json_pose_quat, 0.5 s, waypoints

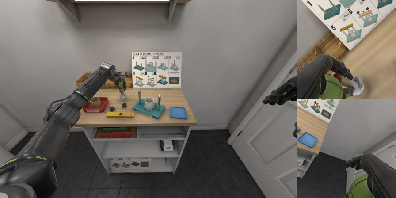R 390 -232 303, 0 0 -100, 100 0 0, 96, tips 15 -12 123, 21 106 124, 4 106 125, -13 107 122, -28 104 102. L 668 402 82, 0 0 -100, -99 -17 0, 12, tips 15 -31 124, 24 -58 125, 6 -59 125, -10 -41 59, -21 -40 53. Camera 106 27 495, 76 24 -60, 30 -95 0
{"right": {"position": [0.390, -0.232, 0.303], "rotation": [0.001, -0.707, -0.707, -0.001], "gripper": 0.096, "thumb": [0.015, -0.012, 0.123], "index": [0.021, 0.106, 0.124], "middle": [0.004, 0.106, 0.125], "ring": [-0.013, 0.107, 0.122], "little": [-0.028, 0.104, 0.102]}, "left": {"position": [0.668, 0.402, 0.082], "rotation": [0.000, 0.765, -0.644, 0.000], "gripper": 0.012, "thumb": [0.015, -0.031, 0.124], "index": [0.024, -0.058, 0.125], "middle": [0.006, -0.059, 0.125], "ring": [-0.010, -0.041, 0.059], "little": [-0.021, -0.040, 0.053]}}

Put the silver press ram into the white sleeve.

{"left": {"position": [0.669, 0.402, 0.133], "rotation": [0.002, 0.763, -0.647, -0.002], "gripper": 0.000, "thumb": [0.017, -0.045, 0.120], "index": [0.023, -0.052, 0.123], "middle": [0.006, -0.050, 0.122], "ring": [-0.011, -0.042, 0.056], "little": [-0.021, -0.041, 0.052]}}
